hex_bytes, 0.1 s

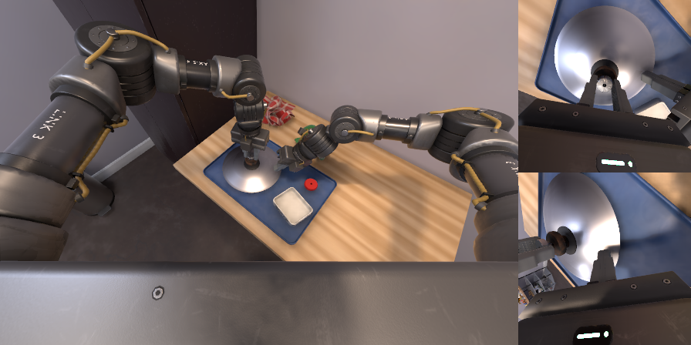R 67 597 390, -52 85 12, 85 50 17, 0. L -27 546 410, 0 100 1, 94 0 -34, 27. Base. Head 0 58. Camera 627, 0 85 53, 100 0 0

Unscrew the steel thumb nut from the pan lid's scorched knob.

800800800800800800FFF8077FC7F08038026ECFF2800800800800800
